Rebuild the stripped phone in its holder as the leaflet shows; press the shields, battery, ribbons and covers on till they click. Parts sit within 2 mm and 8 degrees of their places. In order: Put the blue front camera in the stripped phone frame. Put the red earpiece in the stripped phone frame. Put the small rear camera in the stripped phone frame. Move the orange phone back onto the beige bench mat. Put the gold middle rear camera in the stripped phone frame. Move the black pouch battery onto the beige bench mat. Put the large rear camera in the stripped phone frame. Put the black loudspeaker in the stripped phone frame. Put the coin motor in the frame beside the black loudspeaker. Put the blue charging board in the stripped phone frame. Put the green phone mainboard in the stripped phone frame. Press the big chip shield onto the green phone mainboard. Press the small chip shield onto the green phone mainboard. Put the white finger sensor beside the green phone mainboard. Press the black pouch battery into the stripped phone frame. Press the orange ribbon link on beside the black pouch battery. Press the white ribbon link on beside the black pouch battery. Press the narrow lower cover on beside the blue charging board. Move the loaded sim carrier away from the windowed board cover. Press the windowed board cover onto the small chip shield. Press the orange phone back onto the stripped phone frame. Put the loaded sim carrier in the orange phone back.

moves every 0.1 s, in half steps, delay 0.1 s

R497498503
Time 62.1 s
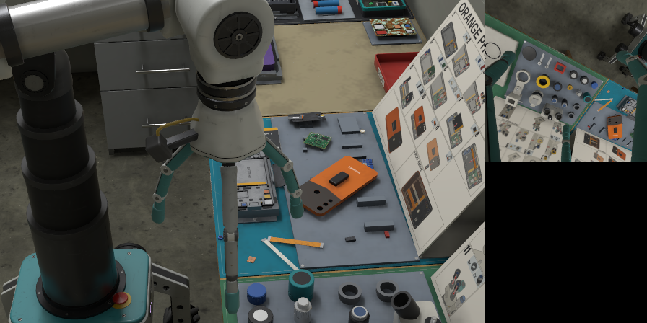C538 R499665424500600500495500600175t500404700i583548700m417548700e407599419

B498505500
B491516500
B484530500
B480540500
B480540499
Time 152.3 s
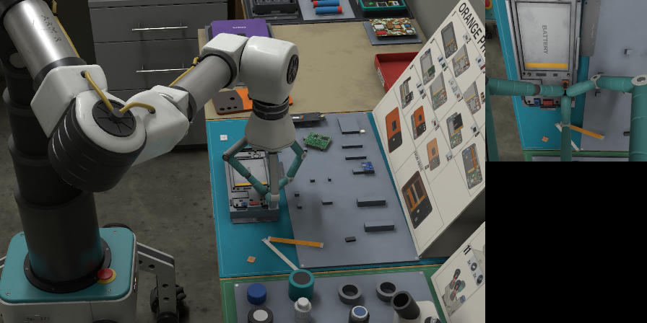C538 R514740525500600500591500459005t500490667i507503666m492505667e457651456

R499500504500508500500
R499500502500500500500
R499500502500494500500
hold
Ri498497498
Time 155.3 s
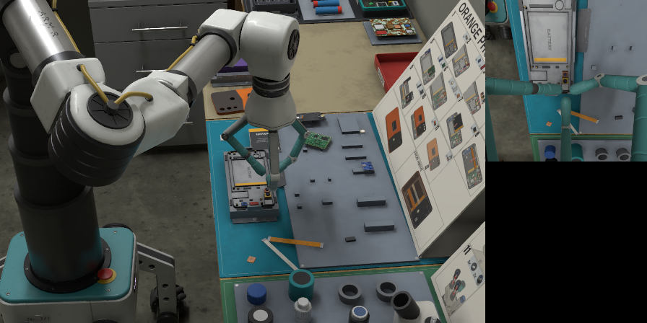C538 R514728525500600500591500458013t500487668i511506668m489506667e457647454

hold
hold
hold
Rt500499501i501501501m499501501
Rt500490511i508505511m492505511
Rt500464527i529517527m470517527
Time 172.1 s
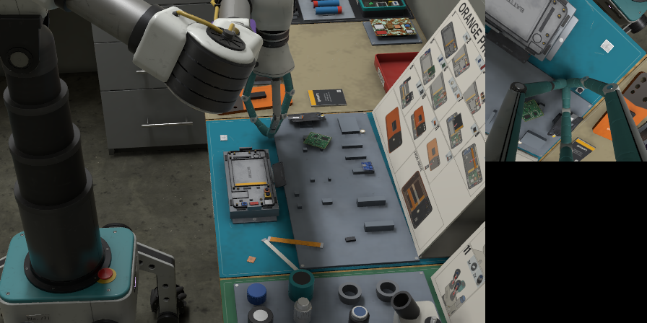C538 R516735574500600500480500598000t500495700i505503700m495503700e491645488

R497506513
R495508512
R496508510501500498500
R496510510
R498508509t500505498i493496497
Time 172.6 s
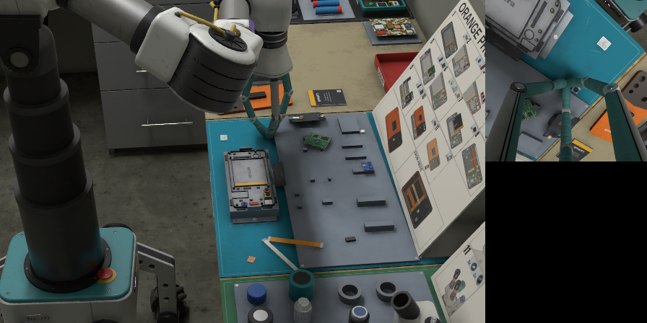C538 R516737576500600500480500598000t500495700i505503700m495503700e491646490

R496504510
R495502512
R495500515
R495498515
R497498516
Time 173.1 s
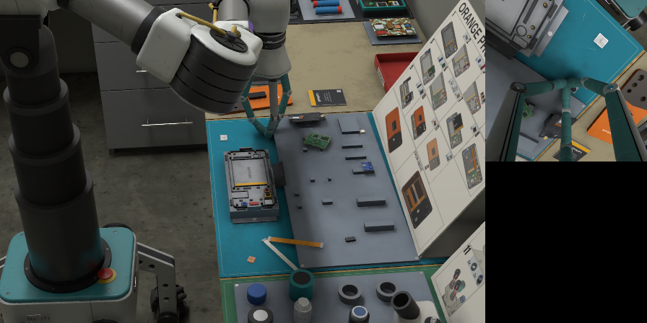C538 R515738579500600500480500598000t500495700i505503700m495503700e492648491

R496498517i494496497
R496498517
R496498517
R496498517
R494498516
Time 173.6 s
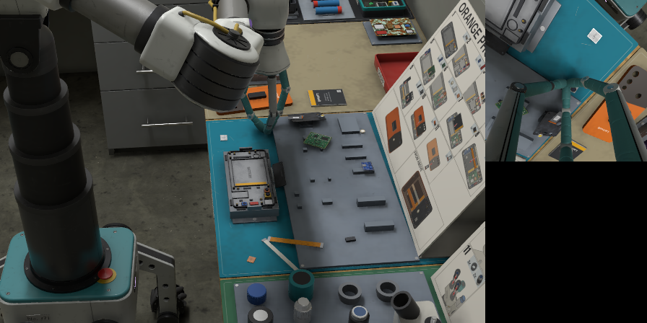C538 R515738582500600500480500598000t500495700i505503700m495503700e493648494

R494498516t500504498
R494498516
hold
hold
hold
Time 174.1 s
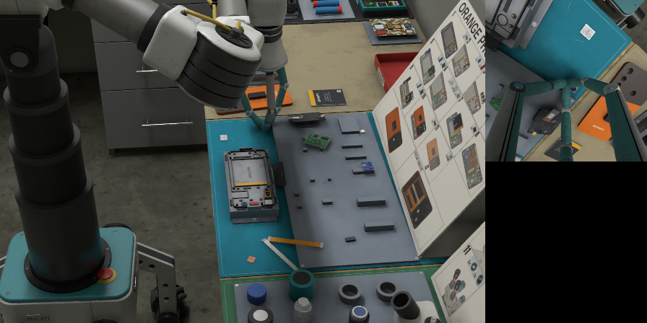C538 R514738584500600500480500598000t500495699i505503700m495503700e493649496

R499498502
Ri494497498
hold
hold
R500496497
R501492496
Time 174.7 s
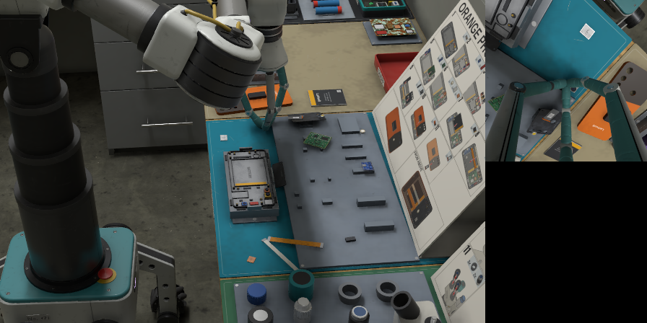C538 R514738584500600500480500598000t500495699i505503700m495503700e493649496

R500484494
R505478494
R518474492
R523478491
R518486494
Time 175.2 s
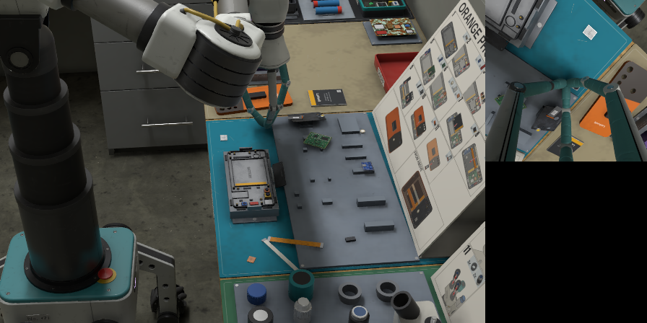C538 R515735583500600501480500598000t500495699i505503700m495503700e493647495

hold
hold
hold
R499480502
R499462502
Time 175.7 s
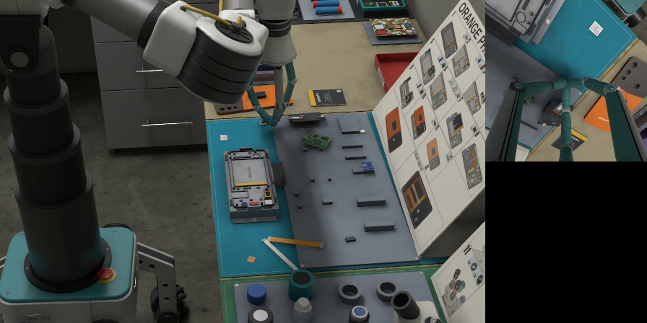C538 R518734582500600500480500598000t500495699i505503700m495503700e494646495

R499446502
R499444502
R499460502
hold
R497490503
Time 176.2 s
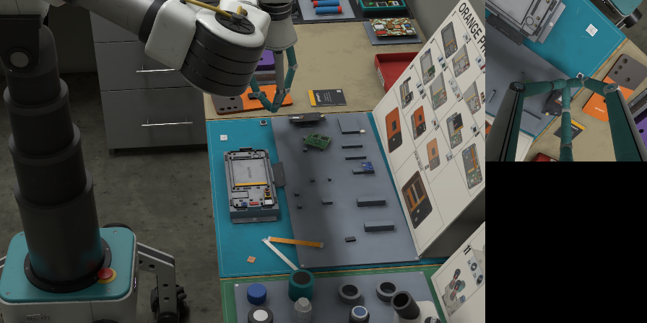C538 R518725582500600500480500598000t500495699i505503700m495503700e495642494

hold
hold
hold
Rt500499500i498499499m502499499
Rt500476506i518511506m482511506
Rt500455507i536521507m465521507
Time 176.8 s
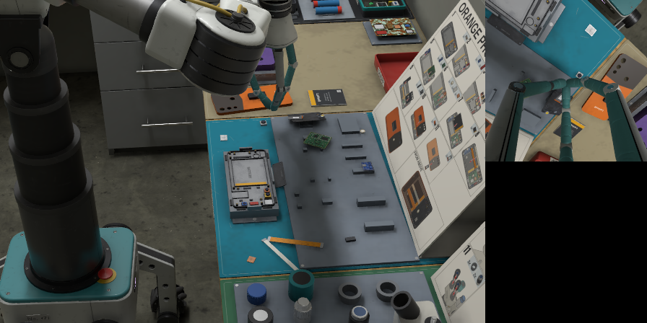C538 R518725582500600500480500598001t500493700i505504700m494503700e495642494

Rt500425501i566538502m435538502
Rt500438495i550529498m451528498
Rt500460493i540523492m459523492
Rt500485496
Ri510505496m490506496
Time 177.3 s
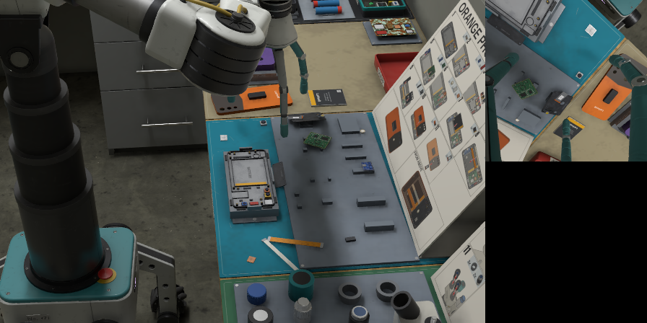C538 R518725582500600500480500598170t500406700i578546702m422545702e495642494

hold
Rt500506500i496497500m504497500
R499496502t500511500i491494500m509494500
Rt500512500i490494500m510494500
R499494502t500511500i491495500m510495500e503490500
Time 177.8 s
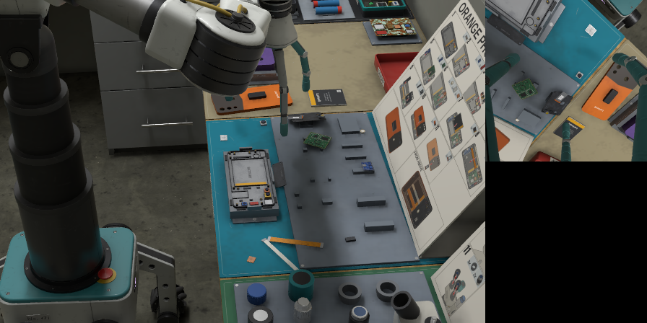C538 R518725582500600500480500598162t500413700i576544700m424543700e495642494

Rt500511500i491495500m510494500
R499494502t500511500i491495500m510494500
R499494502t500511500i491495500m510494500
R499492502t500511500i491495500m510494500
R499492502t500511500i491495500m510494500
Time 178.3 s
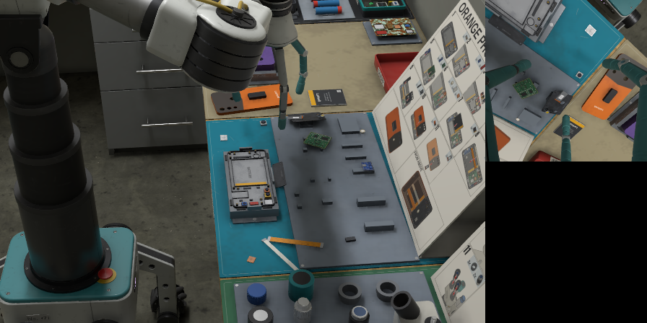C538 R518724582500600500480500598126t500431700i561535700m440534700e495640494

R497492503t500511500i491495500m510494500
R496492505t500511500i491495500m510494500
Rt500511500i491494500m510494500
R496494507500498500500t500511500i490494500m510494500
R495496509500496500500t500512495i490494500m511494494
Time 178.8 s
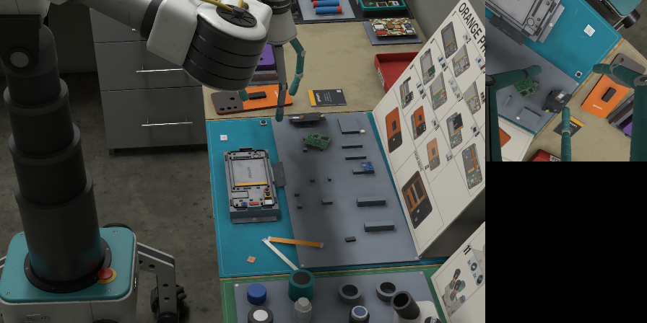C538 R517723582500600500480500598090t500450700i547527700m456525700e496640494

R495496509t500512485i490494495m511494484
R493498508500496500500t500512474i489494483m510494474
R493498508500496500500t500511474i490494473m509495475
R492498509498494499500t500511484i491495475m508495485
R492498512498494499500t500511494i492495485m508495494
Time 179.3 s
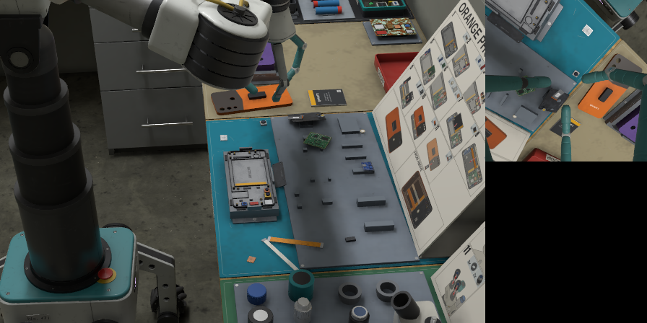C538 R517722584500600501477499597047t500471670i528516677m475514670e496640495

R492498512500494500500t500510499i491495494m509495499
R492500512500494500500t500505500i492496499m505498500
R492500509500494500500t500505500m505498500
R491506511500490500500i496498500
R491512513500486500500t500502499i498498499m503498499
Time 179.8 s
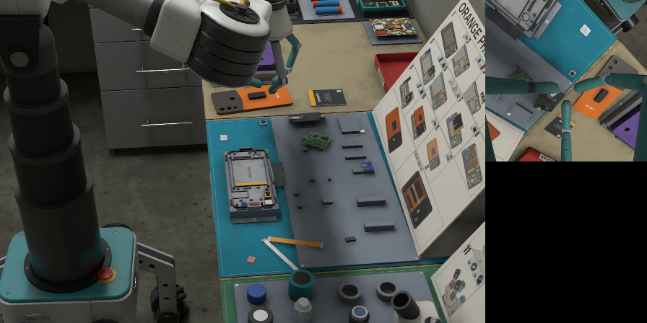C538 R516723586500600500473500596023t500483667i517510668m485509668e497640496

R490536515500468500500t500506497i492495496m508495496
R490572515500440500500t500501499i499499499m501499499
R491592513500428500500t500499501i500500501m498501501
R492590509498438499500
R496566505498460499500
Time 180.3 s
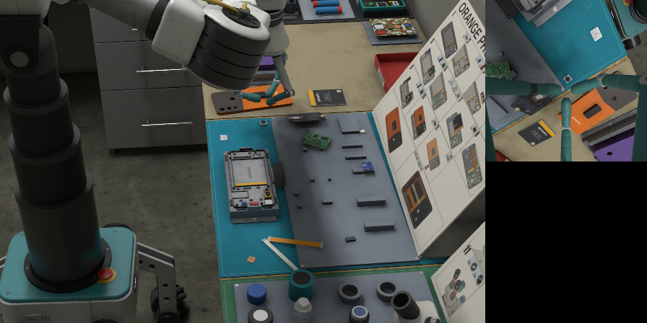C538 R514734588500600500444500583017t500485667i513507667m488507667e497644499

R497536503
R496516502500492500500
hold
hold
R499498502
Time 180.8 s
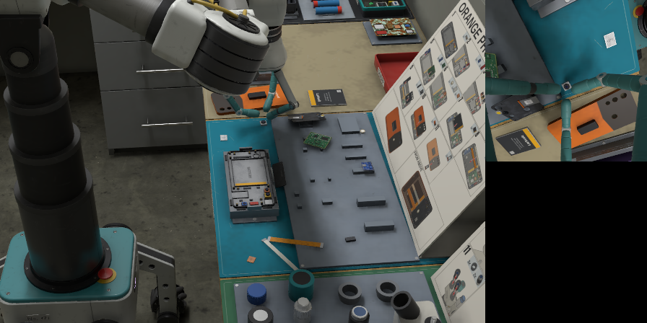C538 R514741588500600500434500575018t500485667i513508667m487508667e496647501

R499498502
R499508502500506500500
R497520503500510500500
R497522503500510500500
R497518503
R497512503
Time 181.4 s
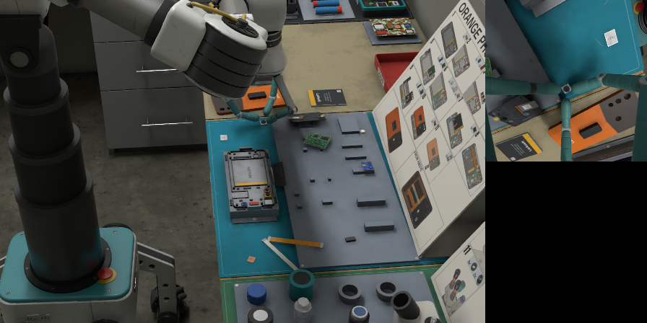C538 R514744589500600500437500578018t500485667i513508667m487508667e496649502

R499508502
R499506502
hold
hold
hold
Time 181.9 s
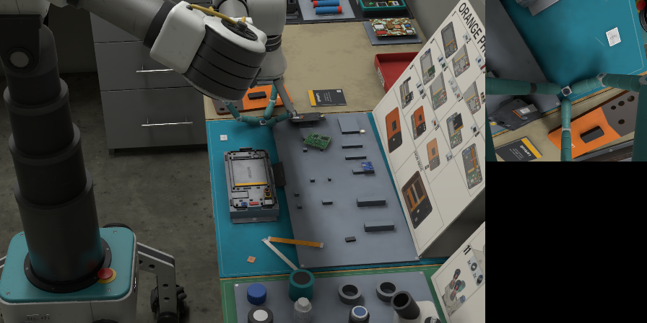C538 R514746589500600500437500578018t500485667i513508667m487508667e495650502

Rt500502500i498499500m502499500
Rt500504500i496498500m504498500
R499500502t500504500i496498500
Rt500504500i496498500m504498500
Rt500504500i499500500m504498500
Rt500504500i500500501m499500500
Rt500499500i499500499m501499499
Rt500502499i496497498m504497498
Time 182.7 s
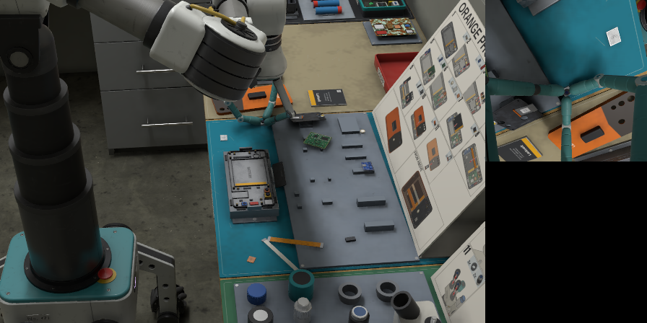C538 R514746589500600500437500578010t500490667i510506668m490506668e495650502

Rt500503498i494496496m506496497
Ri495497497m505497497
Ri494497497m506497497
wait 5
R497498500
R497496500
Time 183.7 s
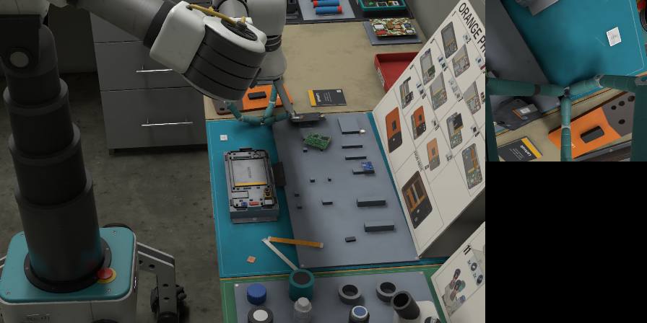C538 R514746589500600500437500578009t500490667i510506668m490506668e495650502

R499494502
R499490502
R499476502
R497458495500498500500
R499440470500486500500e503456460
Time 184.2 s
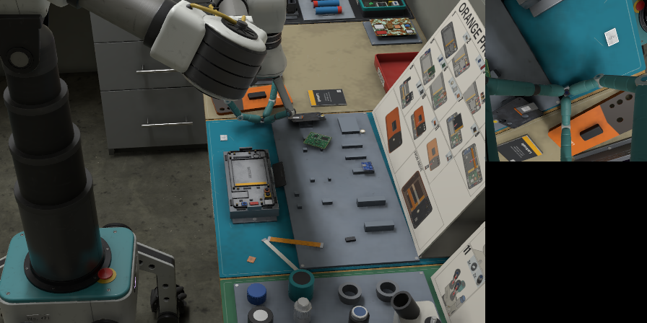C538 R514744589500600500437500578009t500490667i510506668m490506668e495649502

R498430441500472500500
R500442402500448500500
R497462375500428500500
R497482360500410500500
R497492357500402500500
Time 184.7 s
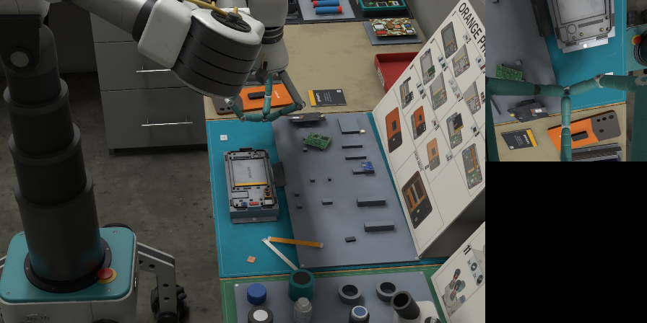C538 R514733569500600500413500550009t500490667i510506668m490506668e491637483

R498496358500396500500
R498498361499394502500e433448400
R498498358497394500500e428450406
R498498358498398499500e421452411
R497502363500408500500
